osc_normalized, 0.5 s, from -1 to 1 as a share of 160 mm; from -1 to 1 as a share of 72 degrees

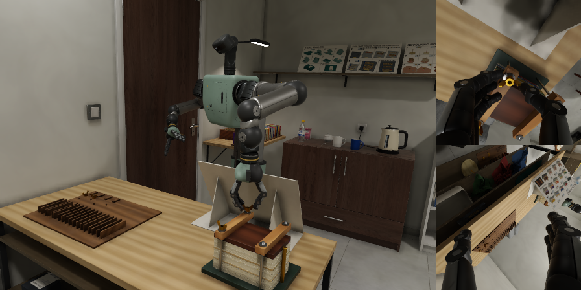R 278 -221 201, 34 76 -56, -31 65 69, 126, tips 0 -76 145, 23 74 147, 0 74 147, -23 74 147. L 427 647 188, -1 1 -100, -75 66 1, 38, tips 0 29 145, 23 -17 145, 0 -27 147, -23 -18 145. Base. Camera 1066 1386 592, -56 -81 -21, -83 56 4

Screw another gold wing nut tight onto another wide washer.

[0.003, 0.001, -0.001, 0.000, 0.000, 0.000, -1.00, 0.000, 0.000, 0.000, 0.000, 0.000, 0.000, 0.000, 0.000, 0.000, 0.000, 0.000, 0.000, 0.229, -0.143, -0.010, 0.000, 0.000, 0.000, 0.32, 0.000, 0.015, 0.007, 0.000, -0.059, 0.006, 0.000, -0.008, 0.001, 0.000, -0.059, 0.007, 0.000, 0.000, -0.001]
